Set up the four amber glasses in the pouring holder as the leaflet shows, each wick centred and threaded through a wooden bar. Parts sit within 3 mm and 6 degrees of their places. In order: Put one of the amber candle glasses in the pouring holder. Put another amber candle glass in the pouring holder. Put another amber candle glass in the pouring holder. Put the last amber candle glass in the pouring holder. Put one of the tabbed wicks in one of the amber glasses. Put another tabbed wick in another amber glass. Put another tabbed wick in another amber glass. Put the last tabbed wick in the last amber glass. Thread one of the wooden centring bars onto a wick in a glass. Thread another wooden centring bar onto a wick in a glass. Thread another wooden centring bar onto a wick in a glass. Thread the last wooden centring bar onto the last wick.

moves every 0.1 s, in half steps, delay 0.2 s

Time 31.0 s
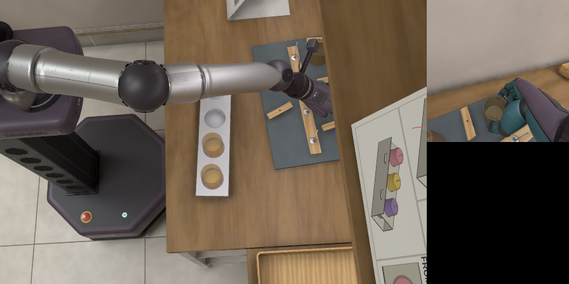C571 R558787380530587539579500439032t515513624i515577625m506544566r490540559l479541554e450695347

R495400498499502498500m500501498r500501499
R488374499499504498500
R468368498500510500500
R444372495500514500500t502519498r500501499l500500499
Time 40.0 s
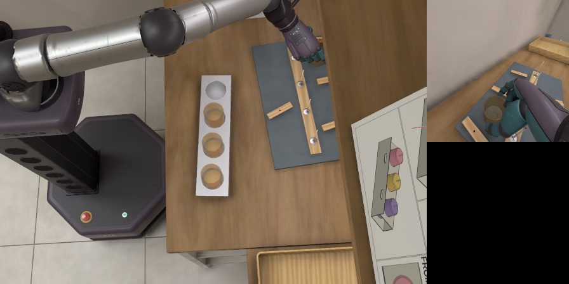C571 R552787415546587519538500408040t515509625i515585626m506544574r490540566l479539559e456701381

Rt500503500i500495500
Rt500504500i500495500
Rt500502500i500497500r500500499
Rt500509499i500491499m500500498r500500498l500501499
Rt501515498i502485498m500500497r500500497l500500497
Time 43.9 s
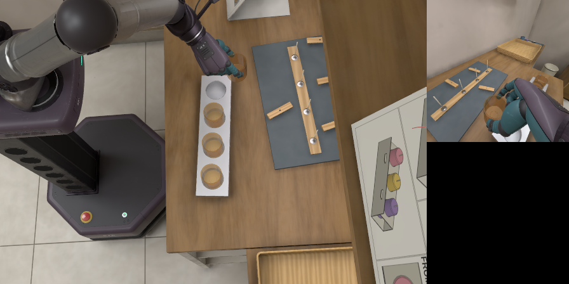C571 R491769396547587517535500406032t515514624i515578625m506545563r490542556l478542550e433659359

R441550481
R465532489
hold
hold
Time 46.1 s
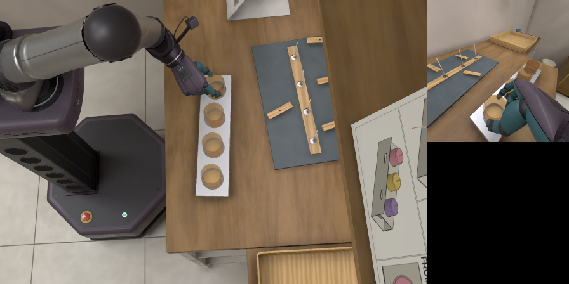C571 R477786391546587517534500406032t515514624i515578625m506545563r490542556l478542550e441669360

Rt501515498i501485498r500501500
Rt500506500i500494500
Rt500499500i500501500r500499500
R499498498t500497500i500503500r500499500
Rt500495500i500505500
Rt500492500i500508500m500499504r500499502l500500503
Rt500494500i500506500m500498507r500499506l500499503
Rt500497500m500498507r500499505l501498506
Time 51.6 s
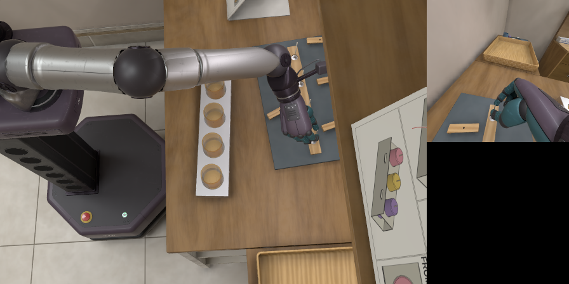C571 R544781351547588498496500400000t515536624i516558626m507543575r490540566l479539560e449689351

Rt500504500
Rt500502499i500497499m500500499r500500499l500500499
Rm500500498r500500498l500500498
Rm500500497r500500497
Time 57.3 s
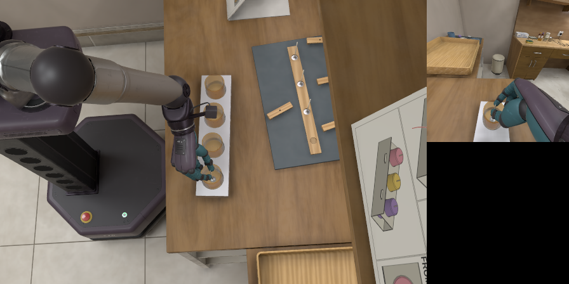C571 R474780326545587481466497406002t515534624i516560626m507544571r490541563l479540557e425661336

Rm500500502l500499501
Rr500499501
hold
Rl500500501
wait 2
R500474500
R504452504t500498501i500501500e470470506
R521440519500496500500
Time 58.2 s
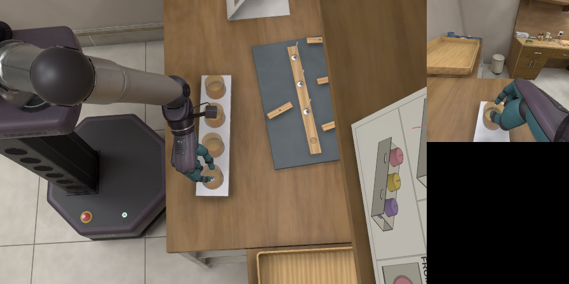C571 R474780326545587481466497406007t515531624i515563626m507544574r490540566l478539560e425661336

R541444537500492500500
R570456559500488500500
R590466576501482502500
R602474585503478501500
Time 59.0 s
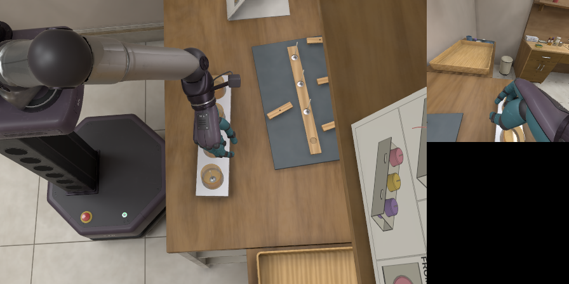C571 R494768342546588488479498402009t515529625i515564626m507544574r490540566l478539560e427659344

R611496590502472499500
R610500588502472499500
R610504588502474499500
R607508583502476499500
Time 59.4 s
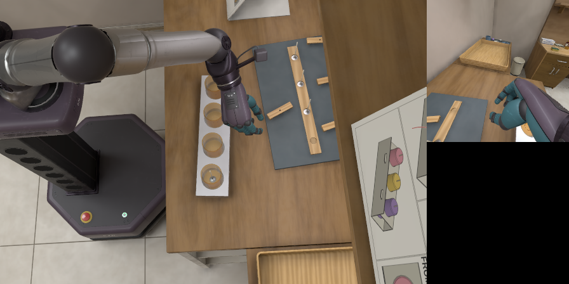C571 R509767355547588495492499400009t515529625i515564626m507544574r490540566l478539560e433664347

R602512576502480499500
R584516559502486499500
R562518543
R537514524500496500500
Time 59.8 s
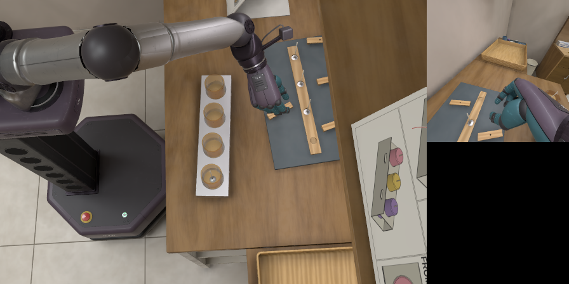C571 R527768368547588502505500400009t515529625i515564626m507544574r490540566l478539560e441672353

R517508512
hold
hold
hold
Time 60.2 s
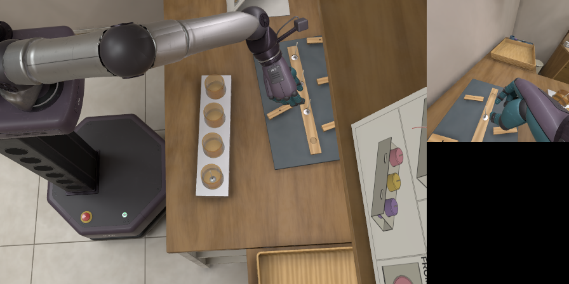C571 R535771374546588504508500400009t515529625i515564626m507544574r490540566l478539560e446678357

R509514495
R520530495t500503500i500497500
R528544493t501505499i501496499m500500499r500500499l501500499
R529548494t500505500i500496500m500500501r500500501l501500500
R522540495t500504499i500497499m499500500r500500499l500500499
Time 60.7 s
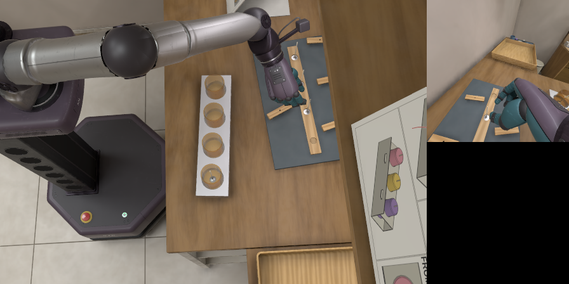C571 R536773374547588504508500400009t515530625i515563626m507544574r490540566l478539560e447680357

R517532498t499500500i500501500m500500501r500500501l500500501
Rt500500499i500499500
R504510500t500499500
Ri500499500
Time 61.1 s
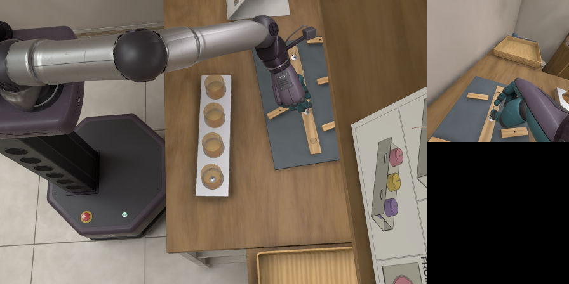C571 R540780373547588504508500400002t515535624i516559625m506544574r490540565l479539559e450686358

hold
hold
hold
Rt500504500i500496500
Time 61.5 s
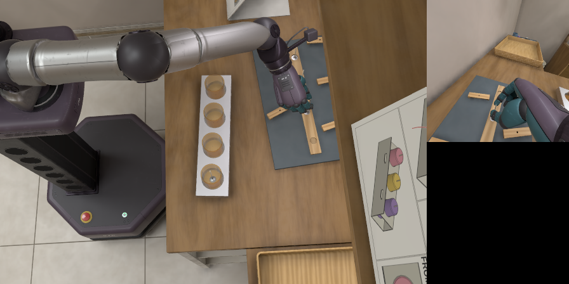C571 R541781373547588504508500400002t515534624i516559625m507544574r490540566l479539560e451687359

hold
Rt500504500i500496500
Rt500504500i500496500
Rt500504500i501496500
Rt500504500i501496500
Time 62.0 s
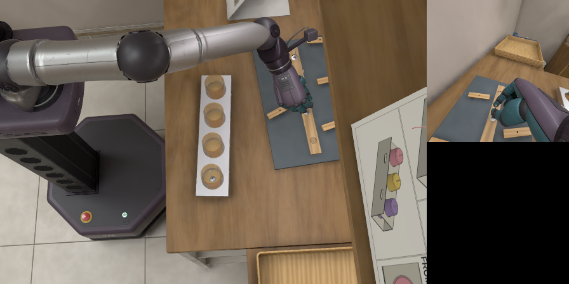C571 R541781373547588504508500400000t515538624i516555625m507544574r490540566l479539560e451688359

Rt500502499i500497499m500500499r500500499l500500499
Rm500500498r500500498l500500498
Rm500500497r500500497
Rt501503499i500500499l500500498
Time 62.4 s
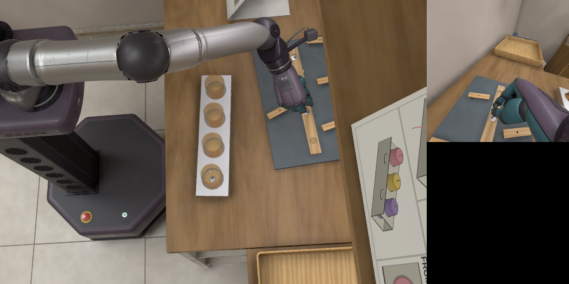C571 R541781373547588504508500400000t515539625i516552626m507544574r490540566l479539560e451687359

hold
hold
R491476496
R480456492
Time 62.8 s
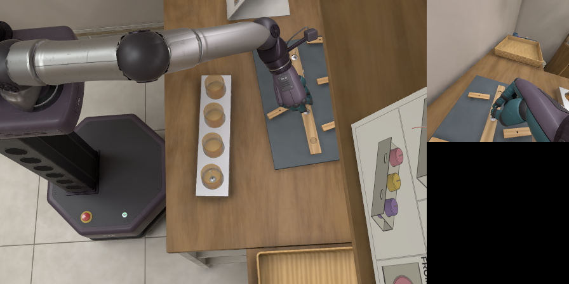C571 R541781373547588504508500400000t515537625i517550625m507544571r490540563l479539557e451687359

R452438481502504499500
R421436468500508500500i500502500m500500499r500501499l500501499
R393442458500512500500
R377448452500514500500
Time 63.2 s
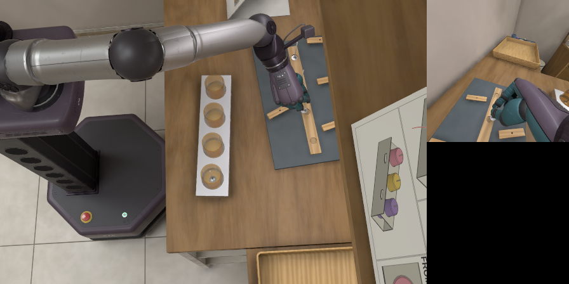C571 R536774371547588503507500400000t515537625i517550625m507544571r490540563l478539557e447680356

R367456451500516500500e432418458
R364460448500516500500
R361466447500518500500
R360470445501518502500
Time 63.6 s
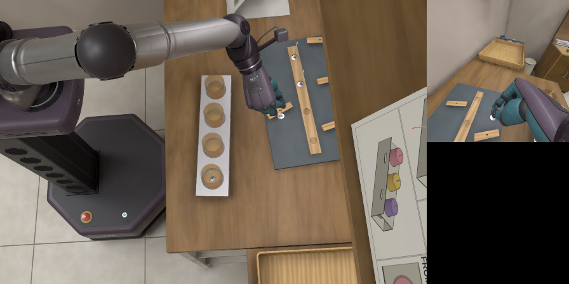C571 R519767365548588500500500400000t515537625i517550625m507544570r491541562l478540556e439669351

R361474447501518502500
R361478447501518502500
R364484448498516501500
R372492451498514501500
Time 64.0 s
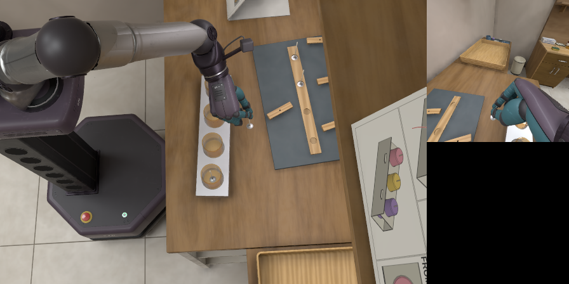C571 R498762356547588496491500400000t515537625i517550625m507544570r491541562l478540556e427657347

R396502459e448468490
R422512470501506502500e470482489
R453512483e486494489
R476508492
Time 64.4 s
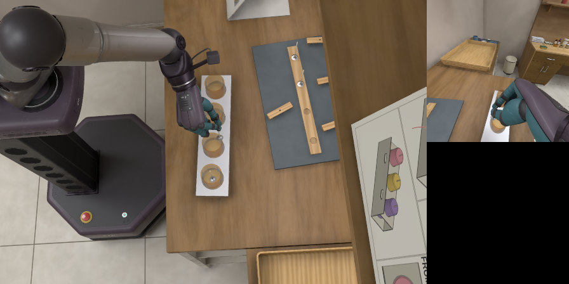C571 R479761349547588492485500401000t515537625i517550625m507544570r491541562l478540556e416649346

hold
hold
hold
R499520498
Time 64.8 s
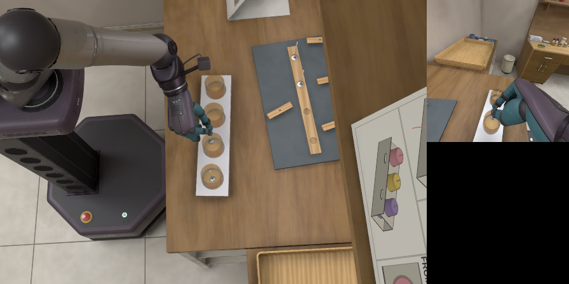C571 R475763348546588493484500401000t515537625i517550625m507544570r491541562l478540556e414648345

R502542495503500501500
R502562495505500502500
R502570495507500501500
R498568496507500501500
R497560499507500501500
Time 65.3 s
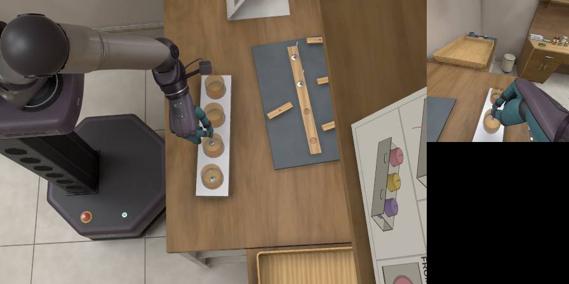C571 R476767347546589494484501401000t515537625i517550625m507544570r491541562l478540556e418651343

R497546499
R497534499
hold
hold
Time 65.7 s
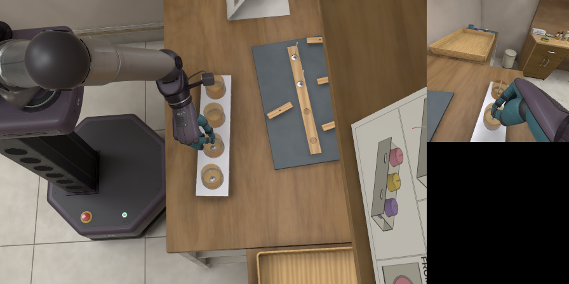C571 R476777347545589497484505401000t515537625i517550625m507544570r491541562l478540556e424657341

hold
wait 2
Rt501501500i500501501
Rt500499500
Rt500496500i500503501
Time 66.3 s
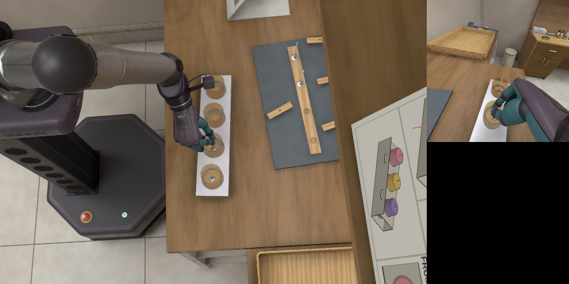C571 R476780347545589497484505401000t515537625i517550625m507544570r491541562l478540556e426659340

Rt500494500i499504501
Rt500490500i498514501m500500502r500500502l500500501
Rt500495500m500500503l500500502
Rt500499500l501499502
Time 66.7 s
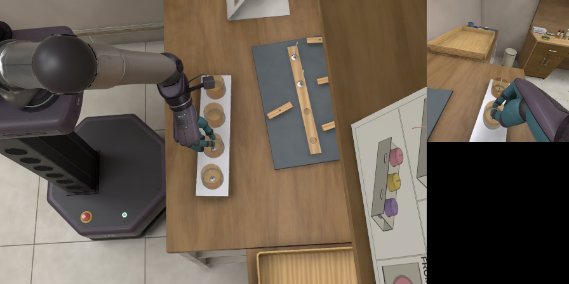C571 R476780347545589497484505401000t515534625i517554626m507544570r491541562l478540556e426659340

Ri499502499r500500502l501499502
Ri500499499m499500501
hold
hold
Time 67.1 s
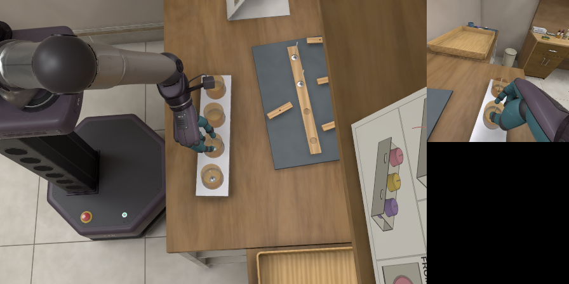C571 R476780347545589497484505401009t515530625i515564626m507544573r491541565l479539559e426659340

hold
R498476501
R502454504t500499500i499502500
R518442518500498500500
R538444535500494500500i500501500e483478515
R565456557500488500500
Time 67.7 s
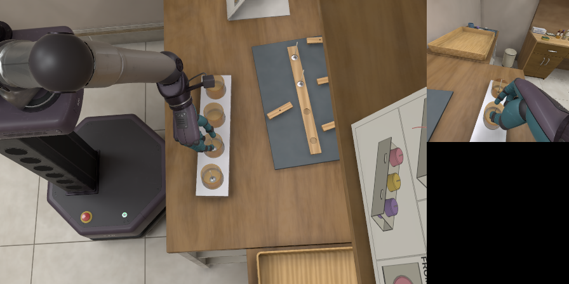C571 R476777347545589497484505401008t515530625i515563626m506544574r491541566l479539559e424657341

R585464574499484498500
R595474586497480499500
R600480591496478497500
R601484592496476497500
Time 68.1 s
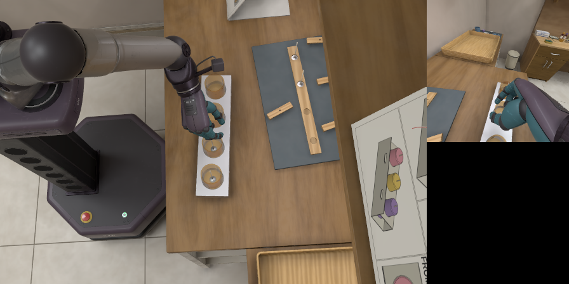C571 R486769356546589500490505401009t515529625i516564626m506544574r491541566l479539559e425656345

R603490592496476497500
R604492591496476497500
R604496591496476497500
R604500591496476497500e556554539
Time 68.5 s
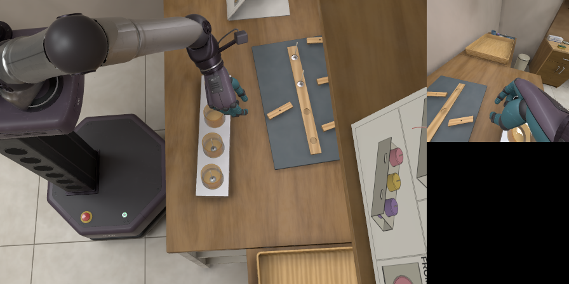C571 R500767368546589503501503400009t515529625i516564626m506544574r491541566l479539559e431660350

R603504589496476497500
R599508584497478499500
R593512576499482498500
R575516560
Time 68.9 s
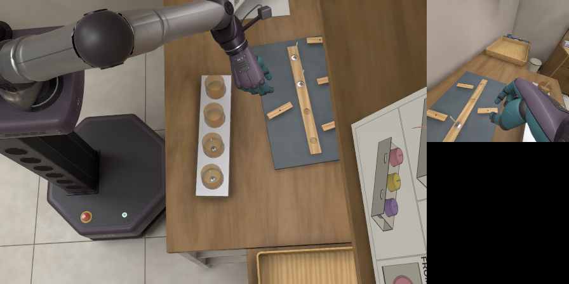C571 R519767384546589507515501401009t515529625i516564626m506544574r491541566l479539559e442670358

R557520541
R534514523
R516508510499498498500
hold
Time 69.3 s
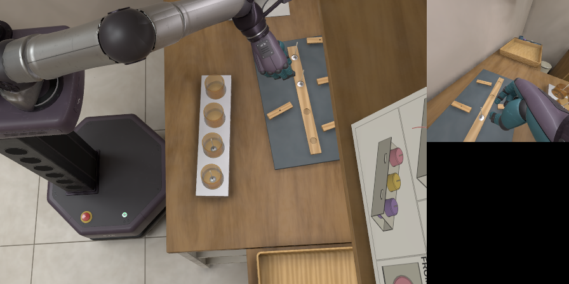C571 R530770394545589510521500402009t515529625i516564626m506544574r491541566l479539559e446676363

hold
hold
R508514498
R519530497t500505500i500496500
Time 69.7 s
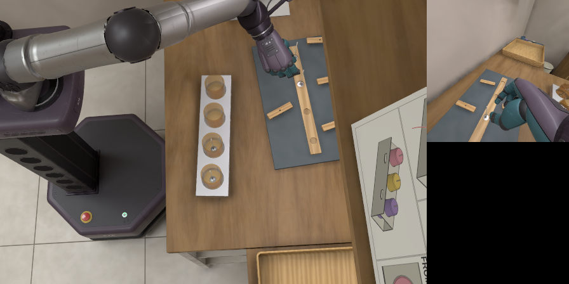C571 R532771395546588510522500402009t515529625i516564626m506544574r491541566l479539559e448678365

R525544496t500504499i500497499m500500499r499500499l500500499
R528548497t500504500i500496500m501500500r499500500l500500501
R522542500t500503499i500497499m500500499l500500499
R518532500t500501500i500499500m500500501l500500501
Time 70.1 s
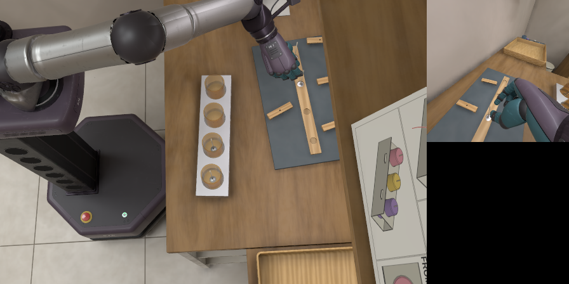C571 R535776395546588510522500402004t515533624i516561625m506544574r490541565l479539559e449682366

Rt500502499i500498499m500500499l500500499
Rt500498500i500502500m500500501l500500501
Rt500501500i500499500m500500499r500500499l500500499
Rm500500498r500500498l501500498
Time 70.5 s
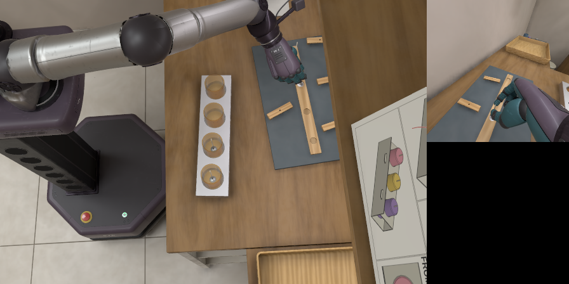C571 R538781395546588510522500402001t515535624i516558625m506544574r490541566l478539559e452687367

Rm500500497
Rt500501500r500500498
Rt500499501i500502501m500500502r500500502l500500502
Rl500500502
Rt500499500
R498498496m500500501
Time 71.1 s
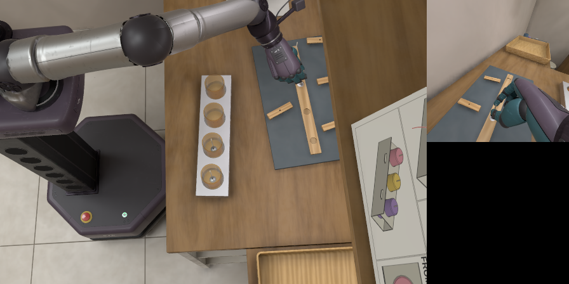C571 R538781395546588510522500402001t515535624i516559625m506544572r490540565l479539558e452687367

hold
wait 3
Rt500504500i500494500
hold
Rt500504500i501493499
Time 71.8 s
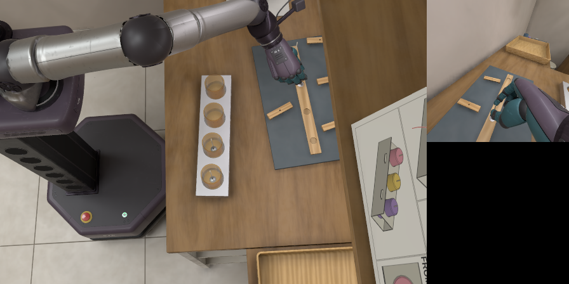C571 R538781395546588510522500402002t515535624i516560626m506544574r490540566l479539559e452687367

Rt500504500i501495499
Rt500504500
Rt500502499m500500499r500500499
Ri500497499m500500498r500500498l500500498
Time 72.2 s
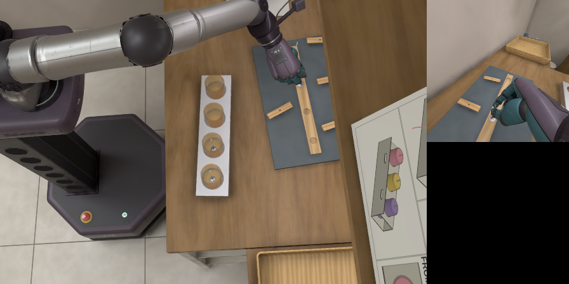C571 R538781395546588510522500402000t515538624i516554626m506544574r490540566l479539559e452687367

Rm500500497
Rt500503499i500496499r500500498
hold
hold
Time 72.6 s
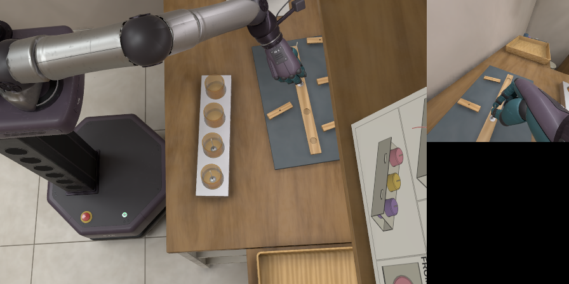C571 R538781395546588510522500402000t515538624i516553626m506544572r490540564l478539558e452687367

R492478497
R483456493
R457440481502502499500
R426436470500506500500
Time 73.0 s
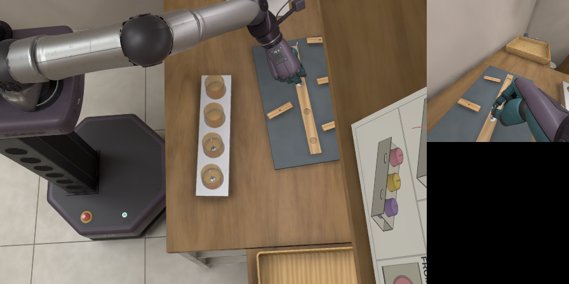C571 R538780395546588510522500402000t515538624i516553626m506544571r490540563l478539557e451685367

R400442457500508500500
R383448451500510500500
R374454447500512500500
R372460446501512502500e436424458
